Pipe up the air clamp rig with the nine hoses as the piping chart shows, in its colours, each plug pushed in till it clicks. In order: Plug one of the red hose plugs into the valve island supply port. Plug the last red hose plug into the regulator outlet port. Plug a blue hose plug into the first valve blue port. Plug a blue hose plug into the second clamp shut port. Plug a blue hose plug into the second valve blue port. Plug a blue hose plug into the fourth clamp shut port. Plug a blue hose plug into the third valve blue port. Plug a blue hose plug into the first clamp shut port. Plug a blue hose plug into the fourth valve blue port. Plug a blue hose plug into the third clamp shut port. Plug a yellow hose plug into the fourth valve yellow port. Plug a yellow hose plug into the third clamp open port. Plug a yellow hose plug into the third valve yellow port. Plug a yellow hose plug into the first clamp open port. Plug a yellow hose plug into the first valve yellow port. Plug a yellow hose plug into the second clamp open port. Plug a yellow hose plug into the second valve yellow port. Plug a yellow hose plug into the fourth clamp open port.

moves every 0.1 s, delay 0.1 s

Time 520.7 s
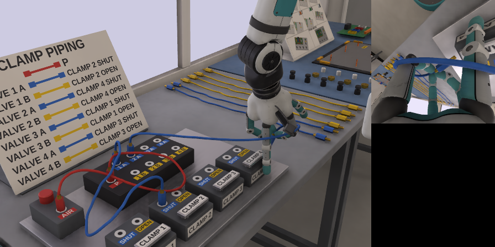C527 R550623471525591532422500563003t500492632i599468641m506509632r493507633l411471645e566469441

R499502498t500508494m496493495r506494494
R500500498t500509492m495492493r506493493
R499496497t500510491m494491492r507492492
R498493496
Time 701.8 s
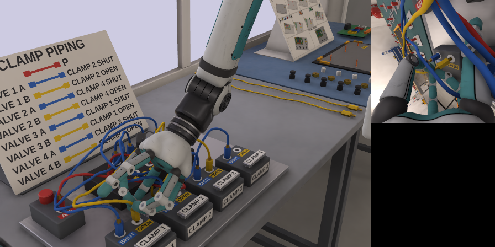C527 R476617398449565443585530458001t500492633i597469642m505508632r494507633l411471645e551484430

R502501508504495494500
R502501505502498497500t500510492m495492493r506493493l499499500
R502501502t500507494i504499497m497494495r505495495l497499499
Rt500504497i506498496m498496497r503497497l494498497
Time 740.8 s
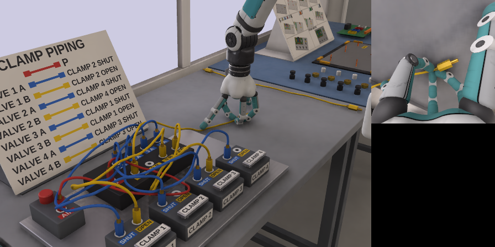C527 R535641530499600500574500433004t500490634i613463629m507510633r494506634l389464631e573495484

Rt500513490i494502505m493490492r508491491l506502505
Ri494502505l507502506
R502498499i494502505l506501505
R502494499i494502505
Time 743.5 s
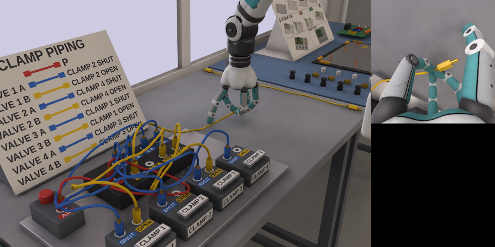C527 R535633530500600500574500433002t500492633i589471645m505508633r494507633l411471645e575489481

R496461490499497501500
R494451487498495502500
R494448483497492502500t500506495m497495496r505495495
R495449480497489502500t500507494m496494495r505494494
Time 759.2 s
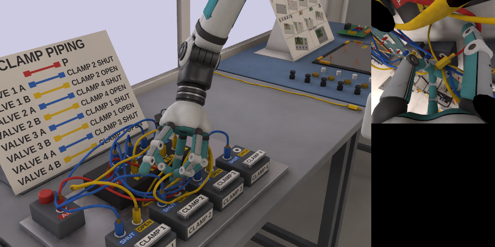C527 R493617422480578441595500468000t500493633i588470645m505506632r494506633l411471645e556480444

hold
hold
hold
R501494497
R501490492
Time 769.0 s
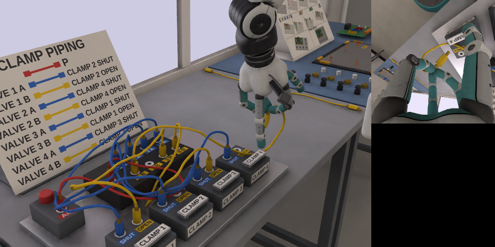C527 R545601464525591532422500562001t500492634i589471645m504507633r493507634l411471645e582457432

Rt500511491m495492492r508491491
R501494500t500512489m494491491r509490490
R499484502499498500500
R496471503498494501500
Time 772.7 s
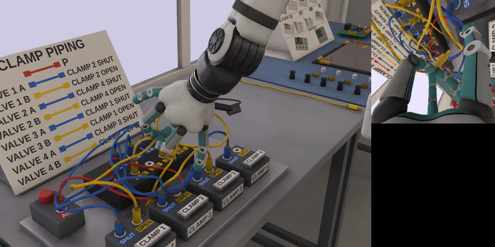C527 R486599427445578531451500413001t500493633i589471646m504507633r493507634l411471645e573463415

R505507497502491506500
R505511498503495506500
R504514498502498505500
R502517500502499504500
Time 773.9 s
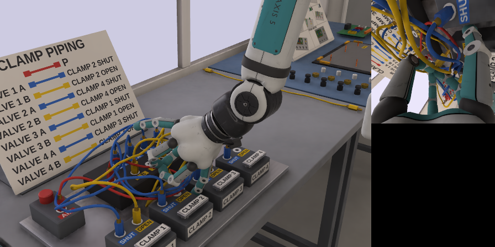C527 R486614426434569528460500408001t500493634i589471646m504507633r493507634l411471645e560473413

hold
R501501500500498500500
R501502500501497500500
R502502500
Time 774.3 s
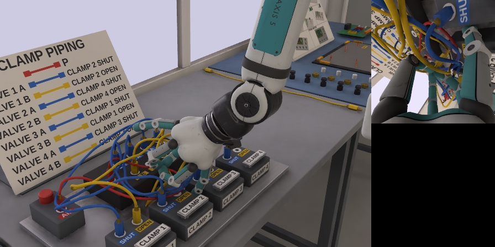C527 R486614426433569527462500407001t500492634i589471646m504507633r493507634l411471645e560474414

R503502500
R504501499
R505500497m497495495r506494494
R506499496t500508494m496494495
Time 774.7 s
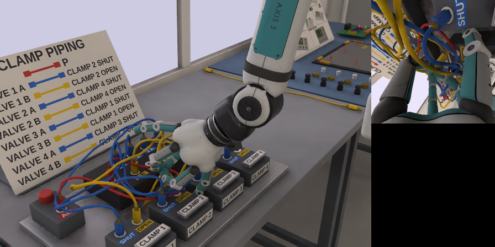C527 R487615425433569527463501407001t500492634i589472646m504507633r493507634l411471645e559474413

R507499496t500506495m497495496r506495495
R507499496
R507499496t500507494m497495495r506494494
R506498496t500506495m497495496r506495495
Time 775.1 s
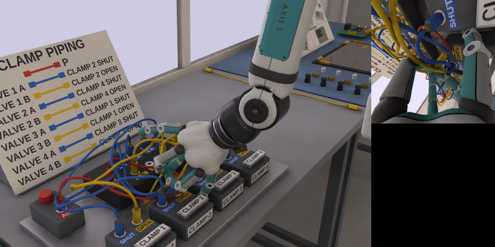C527 R490615423433569527463501407001t500492634i589472646m505507633r493507634l411471645e560474411

R506498497
R505499497
R504500497t500507494m497495495r506494494
Rt500506495m497495496r506495495
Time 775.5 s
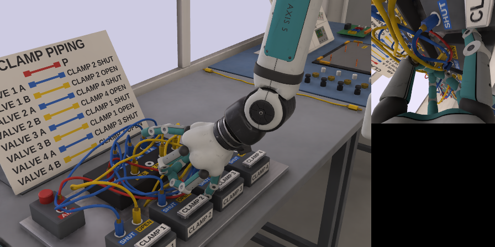C527 R491615422433569527463501407001t500492634i589472646m505507633r493507634l411471645e560474410

hold
hold
hold
hold
R499499500499498499500
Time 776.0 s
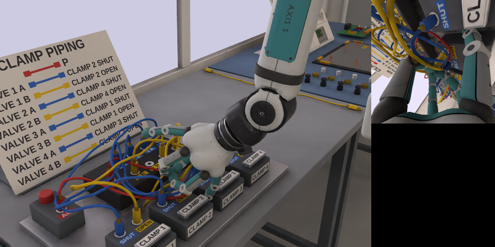C527 R491615422433569527463501407001t500492634i589471646m505507633r493507634l411471645e560474410

R497499500498496497500
R495498501498495496500t500507494r506494494
R494499501499494496500t500506495r506495495
R494499501499494496500
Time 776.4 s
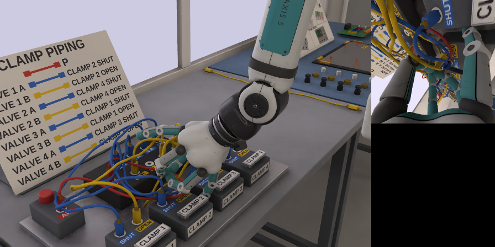C527 R489616422435573521470501405001t500492634i589471646m505507633r493507634l411471645e561473414

R495499501498495496500
R495499501498495496500
R496499501499495497500
R497499501500496498500
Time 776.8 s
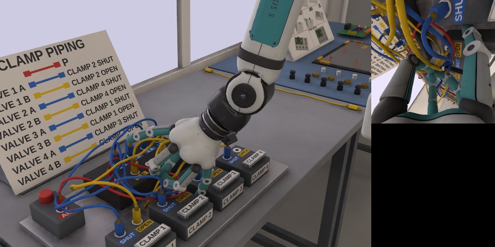C527 R486616422438578514477500403001t500492634i589471646m505507633r493507634l411471645e561472417

R498499500500498498500
R500499500499499499500
R501499500
hold
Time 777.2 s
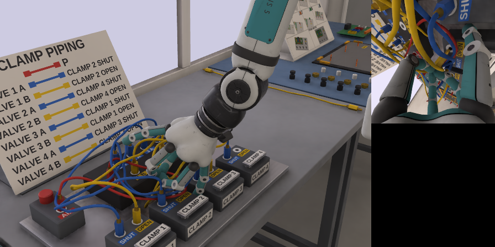C527 R486616422440579512480500402001t500492634i589471646m505507633r493507634l411471645e561472417

hold
R503499500500501500500
R505500500
R503502500
R500503499500498500500
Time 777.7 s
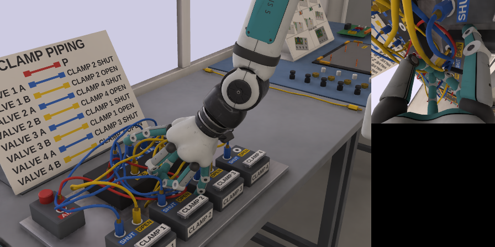C527 R486616422440579513479500402001t500492634i589471646m504507633r493507634l411471645e561472417

R499503499500497500500
R501502500500499500500
R503502501500503500500
R505503501500506500500
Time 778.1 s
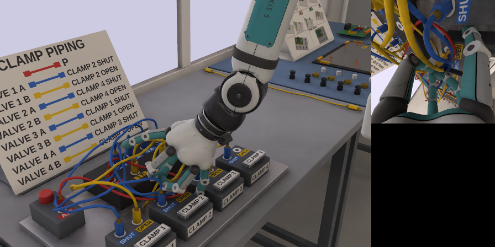C527 R486618421440579512480500402001t500492634i589471646m504507633r493507634l411471645e560473417

R506502501500507500500t500507494r506494494
R508501501500509500500t500508494m496494495
R510500501500509500500t500509493m496493494r507493493
R511501501500509499500t500510492m495492493r508492492
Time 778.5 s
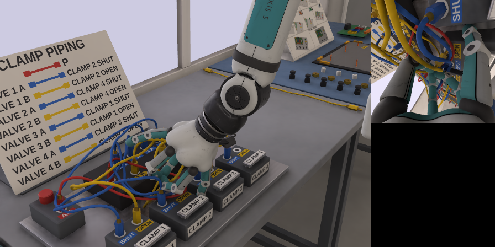C527 R487617422441578519469500405001t500493634i589471646m504507633r493507634l411471645e561473415

R511502501500508499500t500511491m495492492r508491491
R511503501500508499500t500512490i500500499m494491492r509490491
R511503502500508499500
R510502501500507499500
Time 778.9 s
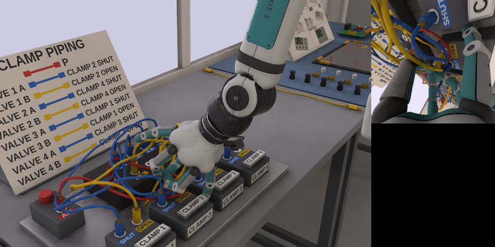C527 R489617423443578526458500409001t500493634i588471646m504507633r493507634l411471645e561472412

R509503501500507499500
R508503501500506499500
R505502501500504500500
R503502500
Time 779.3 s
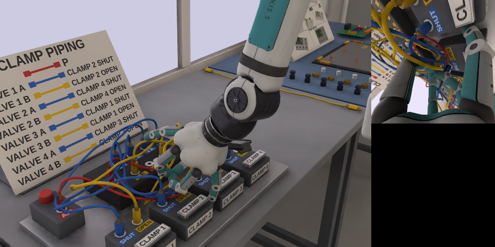C527 R492617423446578531449500414001t500493634i589471645m504507633r493507634l411471645e561473411

R502502500
hold
hold
R503504500500501499500
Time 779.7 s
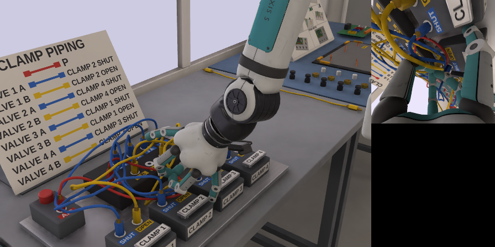C527 R492617423446578532449500414001t500493634i589471645m504507633r493507634l411471645e561473411

R503507500
R503509500
R504510500499501499500
R504512500
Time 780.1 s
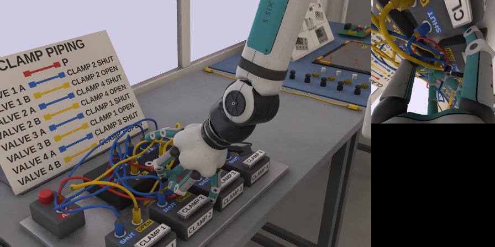C527 R492618423447578533448500415001t500493633i589471645m504507633r493507634l411471645e560474410

R502511501
hold
hold
R504510501
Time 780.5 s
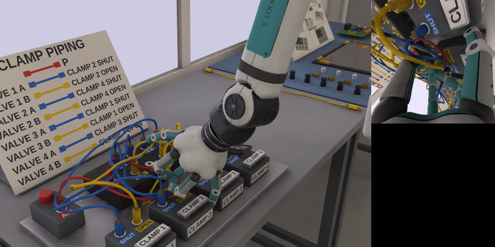C527 R492619423447578533447500415001t500493633i589471645m504507633r493507634l411471645e560475410

R506510500
R506512500
R505513501
hold
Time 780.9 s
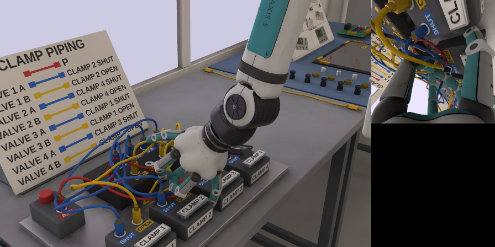C527 R492619423447578533447500415001t500493633i589471645m504507632r493507633l411471645e560475410

hold
R503506500499501499500
R501499500499503499500t500511490r509491491l500500499
R501498500t500507493i507498497m497495494r506495493l494498496
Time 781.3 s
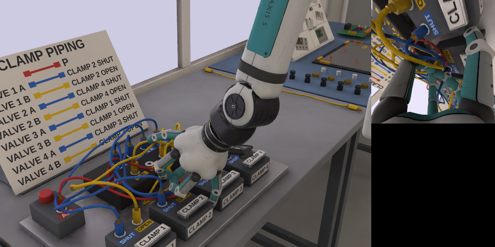C527 R492619423449579534445501417001t500493633i589471645m504507633r493507634l411471645e560474409

R501498500t500498497i515495492m502501498r501502497l487496492
Rt500491499i519494488m506506500r497507499l482494489
Rt500490500i517494488m506506500r497507500l485495490
Rt500491500i512496491r498506500l489497492
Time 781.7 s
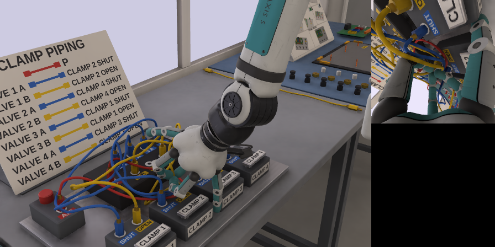C527 R492618423449579534445500417012t500486632i606466635m508511632r491511632l395466636e560474409

Rl492498494
Rt500496500
Rt500498501
Rt500501499m499499499r501498499
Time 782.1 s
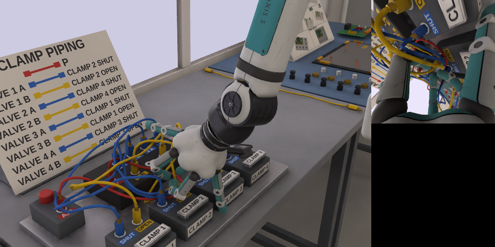C527 R492618423449579534445500417020t500480632i612464630m510513632r490514632l388464630e560474410

Rt500505497i499500501m497496497r502496497l502500501
Rt500508495i496501504m496494496r504494496l504501504
Rt500507496i493502506m496494496r504494496l506502505
Rt500504498i493503506r503497498l506502505
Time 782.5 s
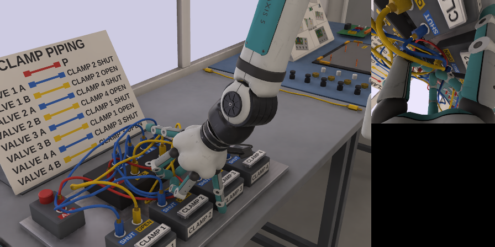C527 R492618423449579534445500417008t500488628i609465633m507509629r493509629l393465635e560474410

Rt500500502i494502505m499500501r501500501l506502505
R501498501t500497503i494502505m500502502r500502502l506502504
R501490501t500497503i497501502l501500501
R501481501t500498502i500500499l498499499
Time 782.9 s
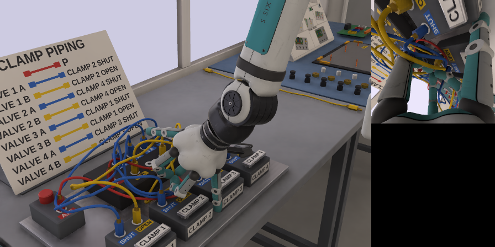C527 R492617423449579534445500417009t500487630i602467639m507509630r493510630l400467640e562473410

R501474501i503499498m500501501r500501501l498499498
R501470501t500497502i509497492m503505502r497504502l493498494
R499465501i510496491l493498494
R498462501500501500500i504498496l491497493
